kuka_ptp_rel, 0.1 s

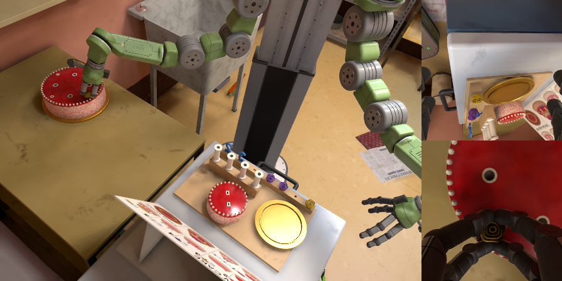R joints 59 7 58 45 138 109 -116, 347 -704 102, 7 -35 -93, -94 -34 6, 0, tips 19 -4 145, 18 9 146, -18 7 145, -18 -5 144. L joints 32 28 40 34 157 147 -96, 576 346 114, 10 -58 -81, 95 -19 25, 126, tips 19 74 146, 18 -74 146, -18 -74 146, -18 74 146. Torso joints 758. Base. Camera 1152 -87 990, -63 -9 -77, -26 96 10

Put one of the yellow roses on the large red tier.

R: PTP_REL {A1 0.06, A2 -0.12, A3 0.48, A4 0.07, A5 -0.25, A6 0.55, A7 -0.38}
R: SET_thumb({thumb_x 0.0, thumb_y -7.0, thumb_z 2.0})
R: SET_index({index_x 0.0, index_y 7.7, index_z 2.7})
R: SET_middle({middle_x 0.0, middle_y 7.5, middle_z 2.5})
R: SET_ring({ring_x 0.0, ring_y -8.4, ring_z 3.0})
L: PTP_REL {A1 0.05, A2 -0.03, A3 0.04, A4 -0.01, A5 -0.01, A6 0.04, A7 -0.07}
